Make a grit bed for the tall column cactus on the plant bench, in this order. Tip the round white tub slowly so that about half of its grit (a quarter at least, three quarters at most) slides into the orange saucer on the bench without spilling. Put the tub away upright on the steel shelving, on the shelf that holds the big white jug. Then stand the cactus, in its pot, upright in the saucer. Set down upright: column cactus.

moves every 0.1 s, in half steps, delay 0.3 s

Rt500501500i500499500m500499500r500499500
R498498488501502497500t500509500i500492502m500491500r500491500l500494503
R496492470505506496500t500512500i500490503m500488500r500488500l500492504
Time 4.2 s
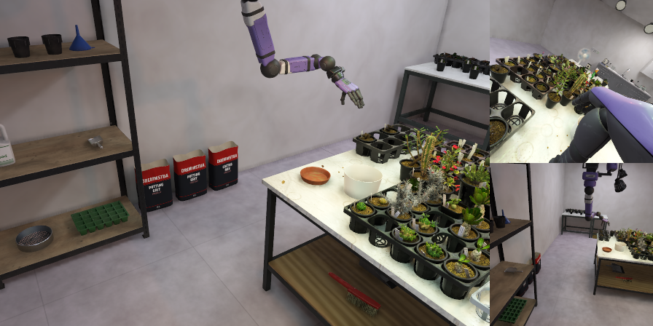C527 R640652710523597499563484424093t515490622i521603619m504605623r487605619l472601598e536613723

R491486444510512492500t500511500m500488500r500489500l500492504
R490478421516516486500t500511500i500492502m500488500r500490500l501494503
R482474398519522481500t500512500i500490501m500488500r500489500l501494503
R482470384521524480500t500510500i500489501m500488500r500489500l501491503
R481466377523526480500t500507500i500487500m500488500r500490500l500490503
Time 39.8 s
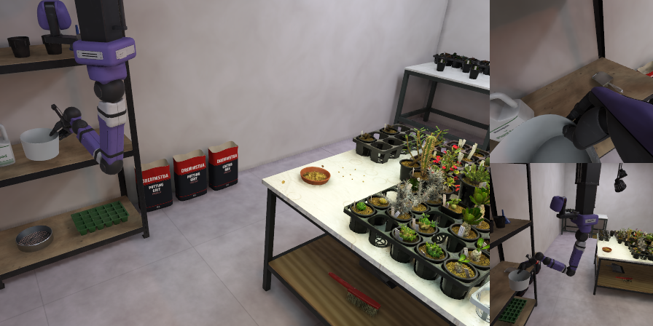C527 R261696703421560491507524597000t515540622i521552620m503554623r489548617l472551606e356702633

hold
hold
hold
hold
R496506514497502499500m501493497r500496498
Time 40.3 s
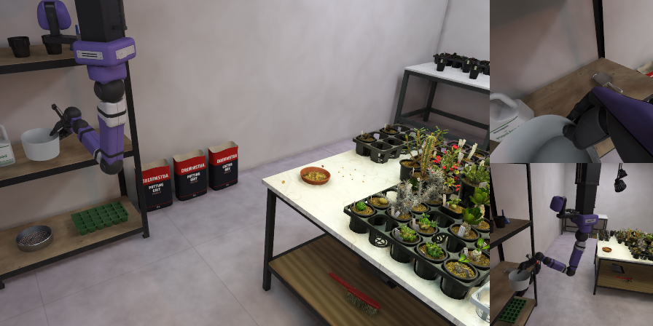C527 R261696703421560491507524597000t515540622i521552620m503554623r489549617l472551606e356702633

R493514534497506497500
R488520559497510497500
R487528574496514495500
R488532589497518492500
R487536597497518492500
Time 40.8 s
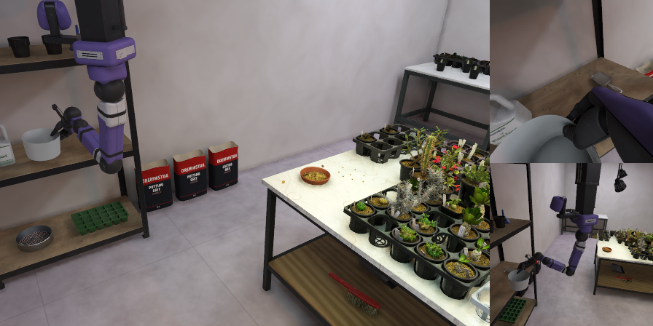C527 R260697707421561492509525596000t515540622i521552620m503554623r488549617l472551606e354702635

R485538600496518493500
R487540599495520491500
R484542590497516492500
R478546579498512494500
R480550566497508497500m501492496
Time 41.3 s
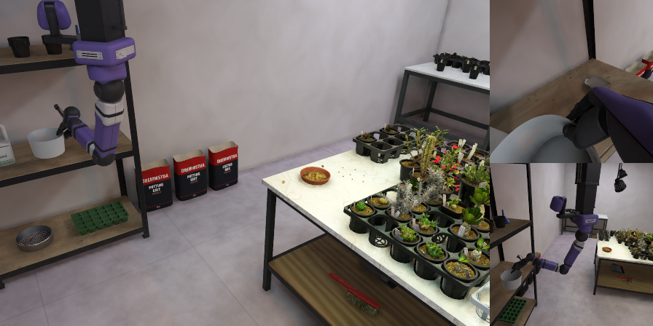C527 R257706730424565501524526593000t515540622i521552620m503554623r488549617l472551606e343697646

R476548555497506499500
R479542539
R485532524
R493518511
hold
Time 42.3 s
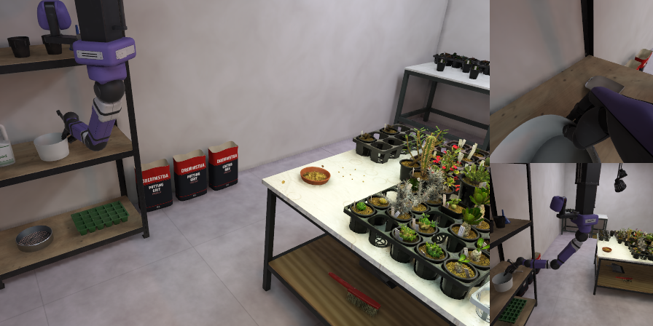C527 R250723754428569507535526590000t515540622i521552620m503554623r488549617l473551606e332686660

R499498503
Rm502491496r501497499
R501498502
hold
Rm501490495
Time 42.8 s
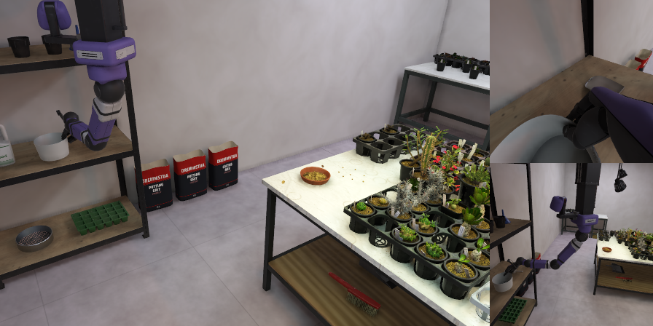C527 R250723754428569507535527590000t515540622i521552620m503554623r488549617l473551606e332686661

R498502501
R498506501
R500510500
R500510500
R500510500
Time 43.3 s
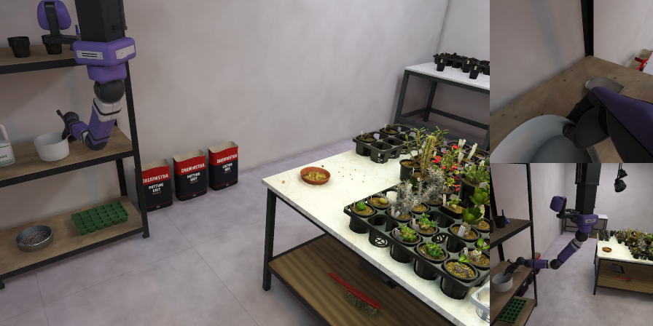C527 R250723754428569507535526590000t515540622i521552620m504554623r488549617l473551606e332686661

R500510500
R500510500
R502512499
R500510500
R500510500
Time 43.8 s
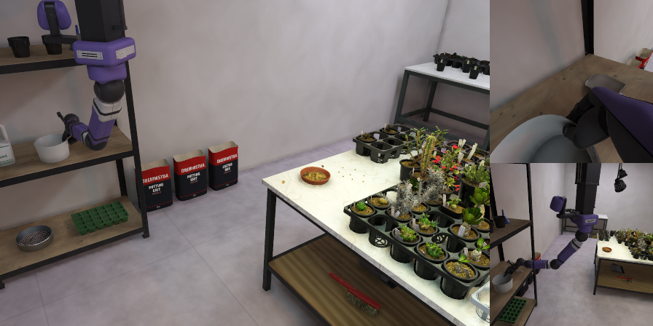C527 R249726754428569507535526590000t515540622i521552620m504554623r488549617l473551606e332686661

R500510500
R500498500
hold
hold
hold
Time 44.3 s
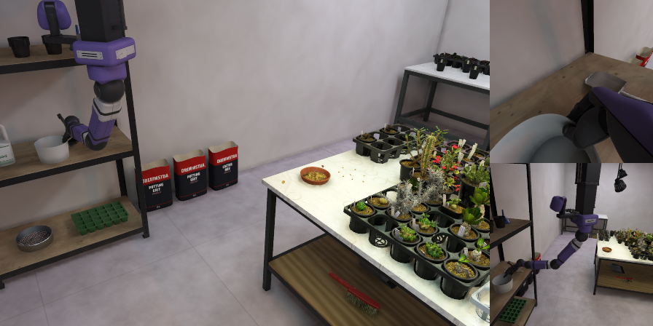C527 R249728755428569508535527590000t516540622i521552620m504553623r489549617l473551606e332686661

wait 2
R500500500500500500500t504521490i499493498m501492496r500499499
Rt502508497i500497499m500497499
Rt500499500i500501500m500501500r500501500l500501500
R500500500500500500500t500498500i500502501m500502500r500502500l500502500
Rt500497500i500503501m500504500r500504501l500504501
Rt500497499i500504501m500504500r500505500l500505501
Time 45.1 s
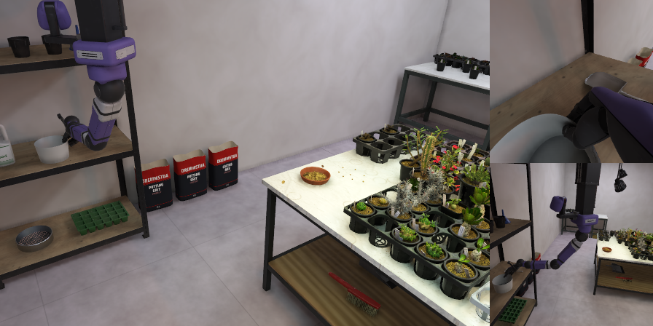C527 R250728754428569508535526590000t515539622i522552620m504554623r488549617l473551606e332686661

Rt500493500i500509502m500507500r500509501l500509501
Rt500495500r499509502
Rt500497500r499508502l500506500
Rl500505500
Rl500505500
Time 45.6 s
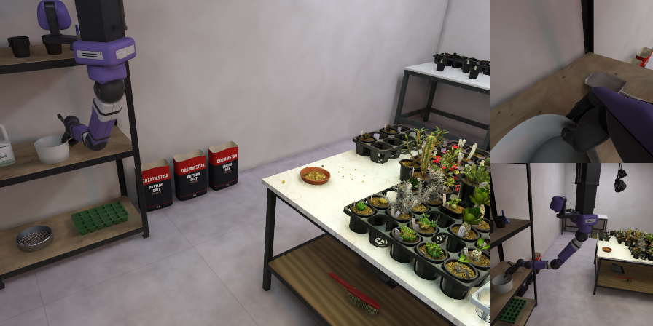C527 R250728754428569508535526590012t515533622i522560622m504560623r488557617l472559608e332686661

Rr500501500l500503500
Rr500501500
hold
hold
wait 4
R502482499t500493500i500507500m500508500r500508500l500507500
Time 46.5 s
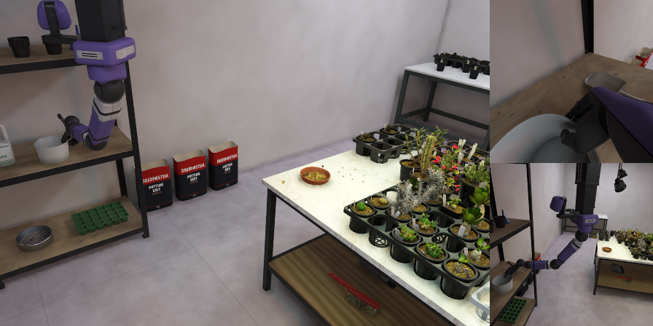C527 R250728754428569508535526590016t515532622i521563623m504563623r487563619l472565608e332686661

R502460499t500488500i500512500m500512500r500511500l500510500
R499438498r500511500l500510499
R499428490503498501500t500499500i500501500m500501500r500501500l500501500
R502434457505490502500t500495500i500505500m500505500r500505500l500506499
R509450421509484501500t500489500i500511500m500512500r500511500l500509498
R513462401511482502500
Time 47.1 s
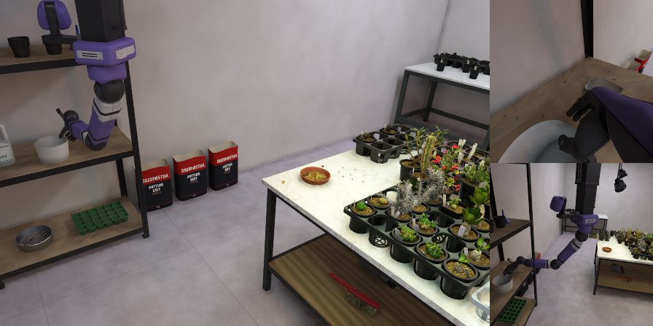C527 R250719754428569508535526590037t515521622i521574623m504574623r487574619l472575608e332686660

R511464395511480502500r500508500l500508498
R511466395511480502500
R510466393512478504500
R509466391512478504500
R512466392511480502500
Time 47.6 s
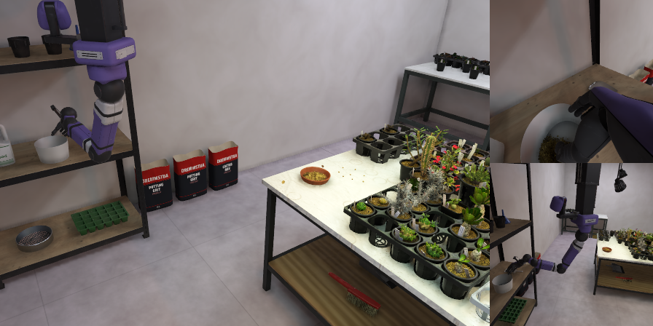C527 R252706732426567503521518596059t515511622i522584623m504585623r487585619l472585605e339695648

R509466391511480502500
R508466394511478502500
R510468399511480502500
R510470410510482503500
R506478430507486502500
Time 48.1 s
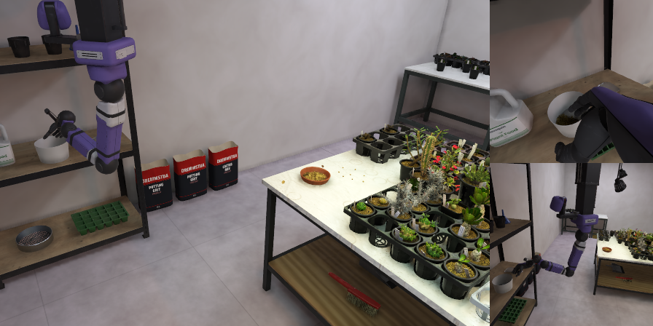C527 R255697702424565496502508600059t515511622i522584623m504585623r487585619l472587605e351702633

R503484453505490502500
R500490475503494501500
hold
hold
hold
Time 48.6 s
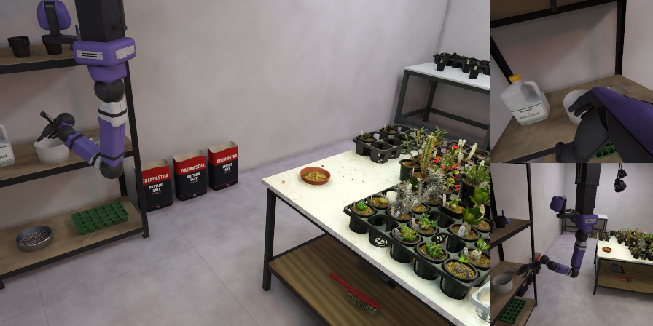C527 R257691683424564491489500599059t515511622i522584623m504585623r487585619l472587605e358703625

Ri499501500
Rt500494501i500509498m500503499r500501500
Rt499478501i500519495m500516497r500509499l500503499
Rt498464494i500537483m500529492r500520496l499513495
Rt500462485i500537478m500536486r500538486l497526485
Rt500472483m500531484r500538482l497530478
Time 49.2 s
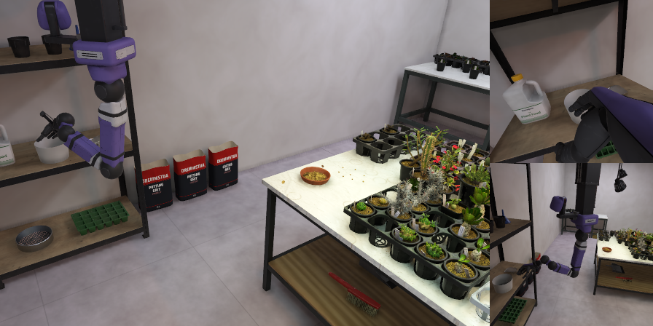C527 R257691683424564491488500599062t515510622i521587623m504586623r487585619l472587605e358703625

Rt501486487i500512489l497524478
Rm500509492r500512491
Rt501498497l499506492
Rt500499499m500502498
B498497502
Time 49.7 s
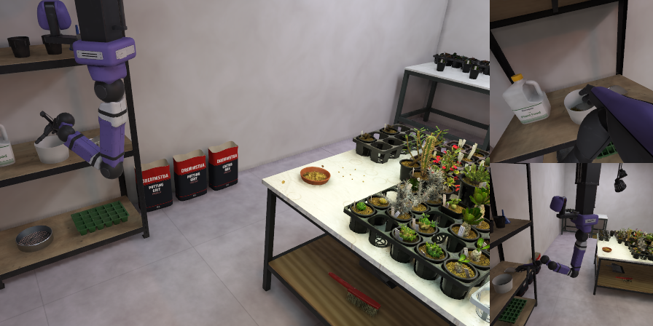C527 R257691683424564491488500599093t514464608i521629600m504628606r487628603l469618585e358703625

B495493507
B490489512
B485485517
B481480522
B477475527
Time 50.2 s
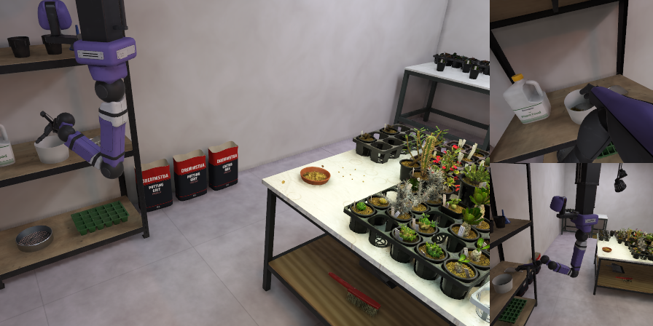C527 R257691683424564490488500599093t515463605i521631599m504632603r487632600l468624577e359703626

B472471531
B468468535
B463466539
B458464543
B454462545
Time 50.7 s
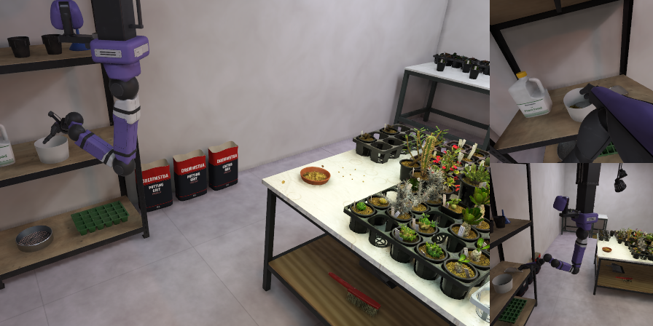C527 R266691682425564484479500598093t515463605i521631599m504632603r487632600l468624577e372703634

B450461548
B446461550
B442461552
B438462553
B435464554
